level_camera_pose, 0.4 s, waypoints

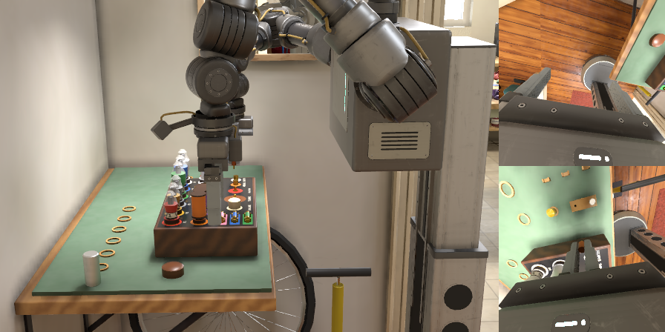R -52 512 1791, -1 100 0, 100 1 0, 11. L -61 370 1023, 0 100 0, -1 0 100, 110. Base. Camera 644, 0 29 96, 100 2 0
R487628698499600500600501500011 L485593506500600500499500600110 B500500500

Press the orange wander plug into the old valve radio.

R488622676500600500600500500000
